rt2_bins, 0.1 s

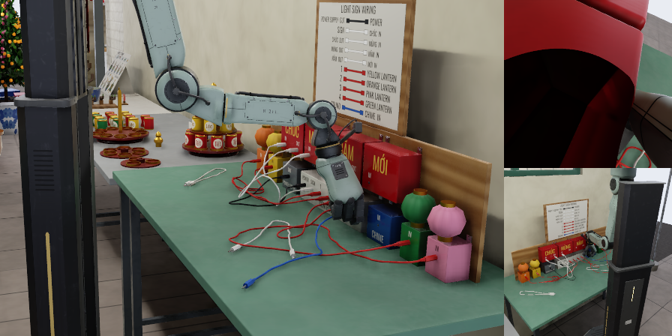R 573 24 38, 7 45 -89, 33 -85 -41, 12, tips 22 34 129, 24 77 131, 8 54 83, -13 49 76. Base. Camera 314 -1598 546, 1 97 -23, 100 -1 2

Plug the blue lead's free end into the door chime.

0 122 124 135 128 128 126 234 128 128 128 128 128 128 128 127 129 128 128 130 128 128 128
